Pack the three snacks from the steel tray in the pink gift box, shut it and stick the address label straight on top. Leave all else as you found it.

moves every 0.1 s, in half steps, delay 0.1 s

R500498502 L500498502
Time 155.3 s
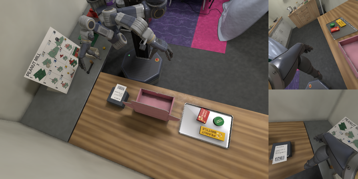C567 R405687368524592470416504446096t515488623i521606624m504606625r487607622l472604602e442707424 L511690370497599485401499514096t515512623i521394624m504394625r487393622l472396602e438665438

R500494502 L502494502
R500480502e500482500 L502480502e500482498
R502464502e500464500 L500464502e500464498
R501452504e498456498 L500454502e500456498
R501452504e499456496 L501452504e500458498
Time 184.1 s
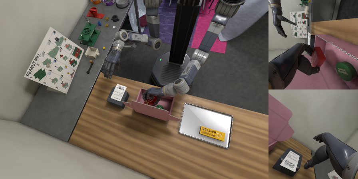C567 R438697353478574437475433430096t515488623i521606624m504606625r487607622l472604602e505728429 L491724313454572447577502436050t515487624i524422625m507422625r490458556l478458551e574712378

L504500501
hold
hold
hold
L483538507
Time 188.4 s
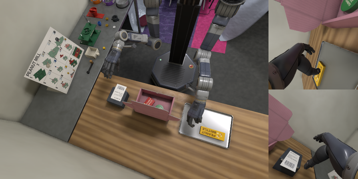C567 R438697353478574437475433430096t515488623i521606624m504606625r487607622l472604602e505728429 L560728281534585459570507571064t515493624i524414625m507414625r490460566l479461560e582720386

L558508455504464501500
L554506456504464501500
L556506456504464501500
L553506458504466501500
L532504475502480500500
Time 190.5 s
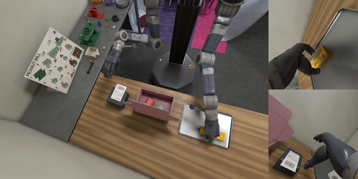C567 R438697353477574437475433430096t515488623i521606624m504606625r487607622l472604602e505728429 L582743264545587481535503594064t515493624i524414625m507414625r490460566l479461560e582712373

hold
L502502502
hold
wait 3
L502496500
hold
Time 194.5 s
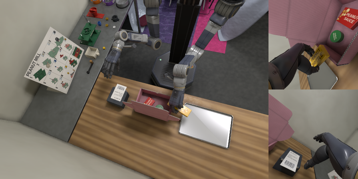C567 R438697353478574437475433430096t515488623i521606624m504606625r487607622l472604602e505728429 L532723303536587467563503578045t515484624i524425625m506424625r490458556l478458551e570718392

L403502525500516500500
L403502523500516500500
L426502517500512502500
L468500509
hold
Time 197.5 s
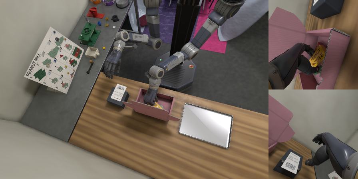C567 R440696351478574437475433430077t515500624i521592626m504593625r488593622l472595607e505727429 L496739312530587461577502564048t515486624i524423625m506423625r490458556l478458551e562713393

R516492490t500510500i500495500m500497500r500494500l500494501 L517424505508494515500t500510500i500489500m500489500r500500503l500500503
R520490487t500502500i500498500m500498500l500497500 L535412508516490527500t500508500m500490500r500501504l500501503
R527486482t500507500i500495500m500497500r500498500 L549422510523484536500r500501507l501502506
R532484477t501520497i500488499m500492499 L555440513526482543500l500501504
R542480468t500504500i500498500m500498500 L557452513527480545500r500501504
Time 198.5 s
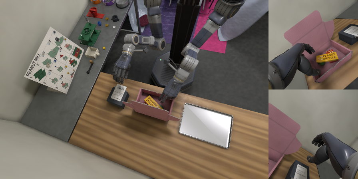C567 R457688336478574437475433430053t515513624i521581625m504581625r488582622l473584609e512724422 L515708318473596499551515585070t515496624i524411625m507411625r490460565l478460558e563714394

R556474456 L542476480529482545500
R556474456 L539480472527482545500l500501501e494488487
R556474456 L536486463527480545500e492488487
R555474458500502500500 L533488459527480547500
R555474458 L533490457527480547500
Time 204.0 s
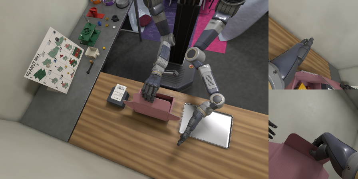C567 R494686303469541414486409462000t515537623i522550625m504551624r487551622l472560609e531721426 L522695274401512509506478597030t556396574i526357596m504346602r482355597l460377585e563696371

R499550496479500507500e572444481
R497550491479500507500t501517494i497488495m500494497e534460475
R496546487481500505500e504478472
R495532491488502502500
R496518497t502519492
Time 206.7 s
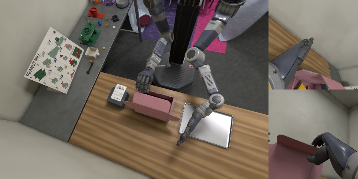C567 R487690319481531407473407475055t515509624i520579626m504579625r488589620l471588610e526728441 L521695273401512509506477597030t556396574i526357596m504346602r482355597l460377585e563696371

R485500504505492483500t500487499m500517500l501508496
R486500502505492483500t500494499i500507499r500505500l500506497
R481500503505492483500
R471498503508490475500 L500498502
R461498504510488465500
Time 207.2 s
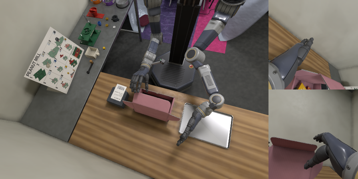C567 R482690319494538408458415468096t515488623i521606624m503606625r488607621l472603603e509732442 L522695273401512509506478597030t556396574i526357596m504346602r482355597l460377585e563696371

R455498503513484459500
R449498502513482456500
R445498503514482452500
R445500503514482452500
R450500498514480452500
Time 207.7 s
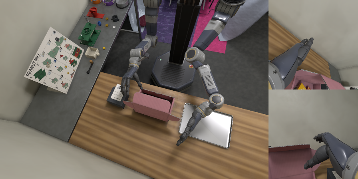C567 R470691320524545414435442451096t515488623i521606624m503606625r488607621l472604602e498730436 L521695273401512509506478597030t556396574i526357596m504346602r482355597l460377585e563696371

R453502490514482452500
R456504481514482452500
R463506468516482452500
R469510453516482452500
R478512438514482452500
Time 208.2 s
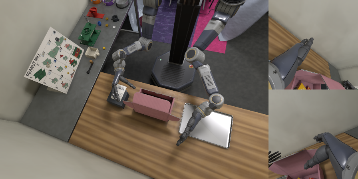C567 R458692316558536427428483433096t515488623i521606624m503606625r488607621l472604602e486722423 L521695273401512509506478597030t556396574i526357596m504346602r482355597l460377585e563696372

R483514430514484454500
R487516427515484456500
R492514438512486463500
R497506467507494481500
hold
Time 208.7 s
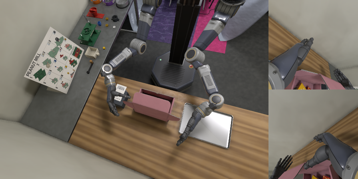C567 R454695298581513443441521422096t515488623i521606624m504606625r488607621l472604602e476705407 L521695273401512509506478597030t556396574i526357596m504346602r482355597l460377585e563696372

hold
hold
hold
R502500500500500500500
R504500501
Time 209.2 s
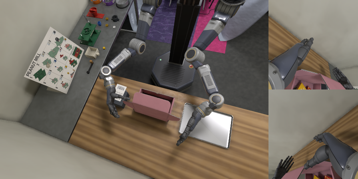C567 R453695297581512443442523422096t515488623i521606624m503606625r488607621l472604602e475704406 L521695273401512509506478597030t556396574i526357596m504346602r482355597l460377585e563696372

hold
R504498503
hold
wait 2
Rt509505502i501504499m500502500
Rt539529500i502514493m500512498r499505499l499501499
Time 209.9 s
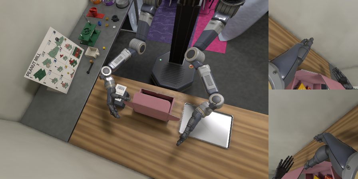C567 R454696297581512443442523422096t515488623i521606624m503606625r488607621l472604602e476704406 L521695273401512509506478597030t556396574i526357596m504346602r482355597l460377585e563696372

Rt558560485i504528483m501526493r498512496l497505497
Rt547584465i505532476m501536484r496528485l493509493
Rt506587453i504523482m501530483r496531480l491514487
Rt483559465m500519485r497522483l491515484
Ri501504495m500509491r498510490l494510489
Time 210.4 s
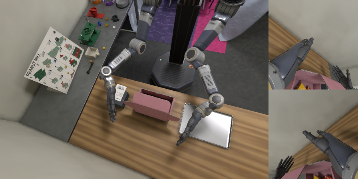C567 R454696297581512443442523422041t575587583i526639602m504647609r483639604l465614595e476704406 L521695273401512509506478597030t556396574i526357596m504346602r482355597l460377585e563696372

Rt488509496i500503496m500505495r499505494
Rt493503499r500503496l499503496
R525498494r500503496 L478498509
R557498483500502500500t498501499r500501498 L447498518
R564498482r500500499 L442500521
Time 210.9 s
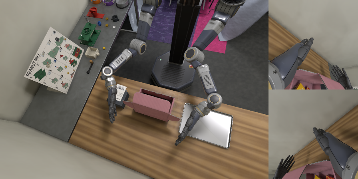C567 R458696295581512443442523422030t555603575i526643597m504654602r482645597l461621588e477704406 L517695274401512509506478597030t556396574i526357596m504346602r482355597l460377585e562696372

R549498488 L457500517
R529498495r500500501 L476498521
R514498500 L494498527
L499498534500498500500e484512526
Rr500500499 L496498538500496500500
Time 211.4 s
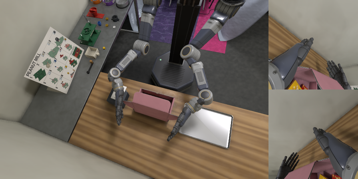C567 R466696293581513442441523423030t555604574i526643597m504654602r482646597l461621588e482707406 L510695280401513508505478597030t556396574i526357596m504346602r482355597l460377585e558698378

Rr500501498 L492500539500492502500
L486500538500488502500
Rr500501498 L478500535502486502500
Rr500502497 L472498534502484502500
R517500505 L476498524505482509500
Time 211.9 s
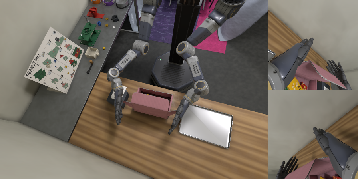C567 R465695293581513443441523422030t555604574i526643597m504654602r483643600l461621588e481707406 L509695288401513498495478597030t556396574i526357596m504346602r482355597l460377585e553703390

R522500516r500503497 L486494512507482519500
R527500523500504498500 L493492503508484526500
R528500525500508498500r499503497 L496492501508484526500
R529498523500512500500r499502497 L496492501508484526500
R529498521500514500500 L493490503508484526500
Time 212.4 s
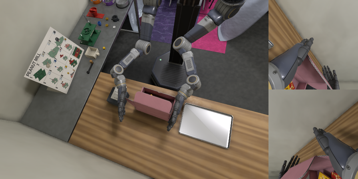C567 R470696298579513440439523425030t555604574i526643597m504654602r482646597l461621588e485712410 L506693290402497482484470594030t556396574i526357596m504346602r482355597l460377585e549705400

R532500517500514500500 L496492501505488519500
R537500512498516498500r500501498
R536496504495518491500
R525492498493516483500r500501498
R512492498492516476500 L493498505l499502503
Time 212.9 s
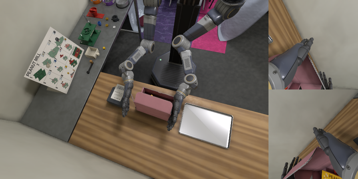C567 R476695300569509429429524434030t555604574i526643597m504654602r482643600l460621587e492720416 L506692289404488476481465592030t556396574i526357596m504346602r482355597l460376583e548705403

R509492497492516474500 Ll499502503
R509492497492516474500
R507490497490518476500 Ll500502503
R506492499493512483500 Ll501504504
Ll501504504
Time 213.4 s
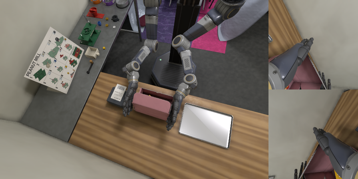C567 R477692299558489419426535442030t555604574i526643597m504654602r482642601l461622587e499723419 L506692289404488476481465592030t556396574i526357596m504346602r482355597l460377586e548705404

Ll500501500
Rl499501498 Ll500498497
Ll499497496
R512500500498500500500l499501498 L491498509l499498496
R520502499496500499500l499501497 L484500514497502504500l499498496
R527506510490500500500l499501497 L488504524491502505500l499498496
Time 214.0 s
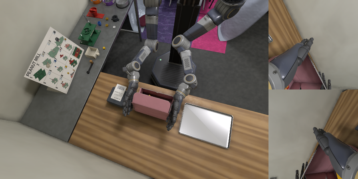C567 R477692299557488419426535443030t555604574i526643597m504654602r482642601l461622586e500723420 L506692289404488475481465592030t556396574i526357596m504346602r482355597l461379588e548705404

R528508525485500504500l498500497 L494506538487502508500l499500497
R530512529488498502500 L497510542489502508500l498500497
R524516528492498499500 L500514536
R518514529l498501496 L505514531499500504500l498500498e510514528
R516512529l499500500 L507512532l498500500
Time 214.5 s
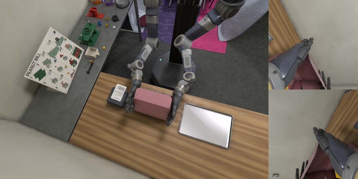C567 R481694305557484420424527440030t555604574i526643597m504654602r482642601l460623583e502727428 L506694297404483477482473595030t556396574i526357596m504346602r482355597l461377583e553713411

R516516527504496499500l499499502 L507514532504504499500
R514520525510494500500 L506520527509508493500
R513522520516490503500l499498503 L504524523512510490500l499501502
R513526518518488503500r500503495 L503526521512512488500l499502503
R512528516518488503500r500503496l499498503 L501526520510512485500
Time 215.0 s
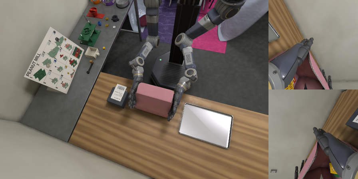C567 R484699312561490421427530439030t555604574i526643597m504654602r483642601l460624583e502729434 L509699304402489481484471594030t556396574i526357596m504346602r482355597l460376581e555715416

R512530516516490503500 L503528521510510487500l498502503
R514528516510492502500 L503530519507508493500l498502503
R514530516l498498503 L501530518l498503504
R510524512 L500522514504502501500l498504505
Rr499502497l497498502 Ll497502503
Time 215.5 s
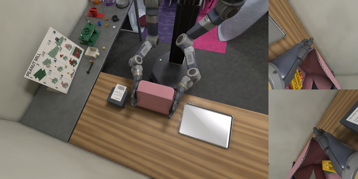C567 R486706317566500425430534437030t555604574i526643597m504654602r483642601l461624583e502730436 L510706308401500487488467594030t556396574i526357596m504346602r482355597l461375583e558717416

Rr499503496l497497504 Ll496503503
Rt501500500r499503497l497497504 Lt499499500l497503504
Rl497496504 Ll497503503
R507502495r500502497l498495505 L492500501l497503503
R506500487t499500500 L489498492l497505504
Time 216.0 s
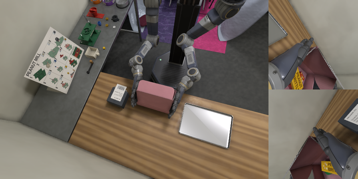C567 R486708317566501425429534438030t556604574i526643597m504654602r482644599l460624584e502730437 L511708309401501487487466593029t556396574i526357596m504346602r482355597l460375583e558718417

R502500476 L485498481t501500500
R497500465501498496500 L482500471l499504504
R494500459t499501500 L481500465t501501500l500504504
R492498458 L484500463
R489496470 L493496468t499500500l501502502
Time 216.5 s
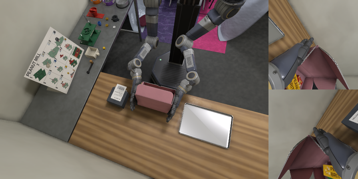C567 R484708310567501426430535437030t555604574i526643597m504654602r482645597l458621587e500728431 L508708302401501488488465593030t556396574i526357596m504346602r482355597l458380587e556714411

R482496483t500500501l501500500 L506496475l501500501
R471494493t501499500l502502498 L520492477l502498499
R460490498t499500500 L530490474l501496497
R452482498t496501500l501502498 L537484470l501497497e498484463
R448478498t499501500 L544478465l500498498
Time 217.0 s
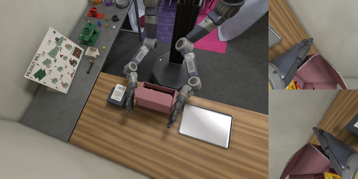C567 R477706305567500426431535437030t557603574i526643597m504654602r482645597l460622586e497725425 L510706294401500488489465593030t555396574i526357596m504346602r482355597l460379587e555711403

R455476501499498506500t497501500 L541476472496502497500
R468474507500492512500t500501500 L533476485491508491500
R480474509500488514500t502499500 L523474496490510488500
R489474506500488514500t502499500 L516472499490510488500
R497474504500488514500t496501500 L508472501490510488500
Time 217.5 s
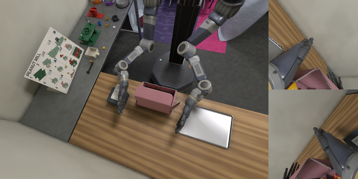C567 R466700306571505430432530433029t555604574i526643597m504654602r482645597l460622585e490721419 L519700287400505493491470595030t555396574i526357596m504346602r482355597l460377585e556708393

R502474500499486516500 L502474502489510490500
R504480501498490512500t498501500 L500482502493508493500
hold
hold
Rt503499500
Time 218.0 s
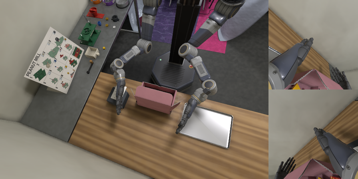C567 R466696306576512436435523427028t553605574i526643597m504654602r482645597l460622585e486718416 L520695287401512499497478597030t555396574i526357596m504346602r482355597l460377585e557706388

hold
hold
hold
Rt501500500 L503498505
hold
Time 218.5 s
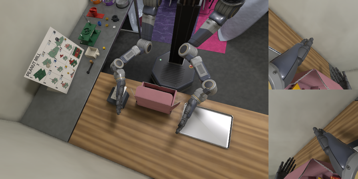C567 R466696306576512436435523427029t556604574i526643597m504654602r482645597l460622585e486718416 L520696288401512499497478597030t555396574i526357596m504346602r482355597l460377585e557706388

Rt501500500
Rt499500500
hold
R505498505 L501498506
R515498519 L500498526
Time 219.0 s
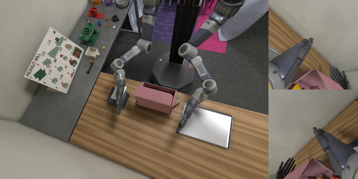C567 R466696306576512436435523427030t556604574i526643597m504654602r482645597l460622585e487718416 L520695288401512499497478597030t555396574i526357596m504346602r482355597l460377585e557707388

R525498532 L499498544
R530496537 L498498550
R531496531500500500500 L493498545
R533498511 L481500529
R533500495 L473500516e489498517
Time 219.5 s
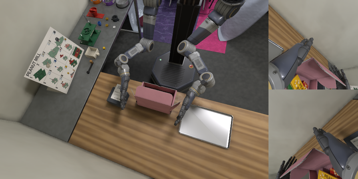C567 R473695314576512436435523428030t556604574i526643597m504654602r482645597l460622585e490722422 L518695299401512499496478597030t555396574i526357596m504346602r482355597l460377585e557711397

R533500493500502500500 L471500514500498500500
R531500499500506500500 L475498516500494500500
R528498502500512500500 L483498516500490500500
R522496502498516498500 L488498510501484504500
R514494500496520487500 L493494503504480513500
